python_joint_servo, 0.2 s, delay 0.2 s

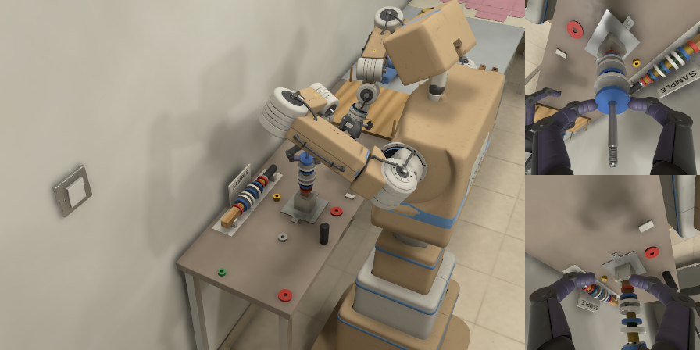R joints 104 31 -111 136 -55 -21 44, 319 -117 131, 24 35 -91, -82 57 0, 45, tips 0 -31 130, 0 30 131. L joints 119 10 -108 119 -53 -4 61, 360 24 202, 26 -31 -91, 76 65 0, 39, tips 0 28 131, 0 -28 130. Torso joints 475. Base. Camera -216 1265 1275, 39 -66 -64, -87 -49 -2
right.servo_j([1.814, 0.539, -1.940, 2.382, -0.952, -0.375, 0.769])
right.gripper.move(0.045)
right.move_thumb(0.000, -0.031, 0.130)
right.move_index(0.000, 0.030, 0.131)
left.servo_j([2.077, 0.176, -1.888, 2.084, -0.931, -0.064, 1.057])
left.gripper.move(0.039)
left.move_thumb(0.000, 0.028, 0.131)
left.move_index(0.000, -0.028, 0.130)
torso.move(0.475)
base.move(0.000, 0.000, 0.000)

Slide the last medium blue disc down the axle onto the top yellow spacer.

right.move_index(0.000, 0.031, 0.131)
left.servo_j([2.082, 0.178, -1.885, 2.084, -0.934, -0.058, 1.057])
left.move_thumb(0.000, 0.030, 0.131)
left.move_index(0.000, -0.029, 0.130)
